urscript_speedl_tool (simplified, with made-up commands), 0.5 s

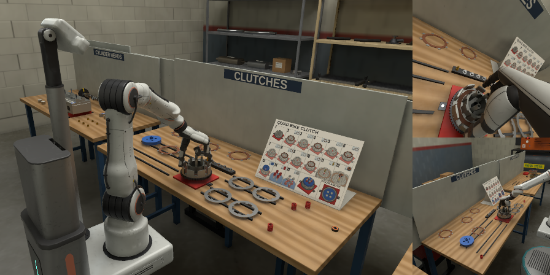R -37 661 1403, 1 100 0, 92 -1 39, 90, tips 21 -9 176, 21 142 178, 9 62 104, -14 57 91, -31 56 82. Base. Camera 755, 1 36 93, 100 -2 0

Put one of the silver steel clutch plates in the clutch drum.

speedl(in_tool([-0.018, 0.005, -0.047, 0.00, 0.00, -0.04]), a=5)
rq_move(86)
set_thumb([0.000, -0.004, 0.000])
set_index([0.000, 0.002, 0.000])
set_middle([0.000, 0.000, 0.000])
set_ring([0.000, 0.000, 0.000])
set_little([0.000, 0.000, 0.000])
set_base([0.000, 0.000, 0.000])
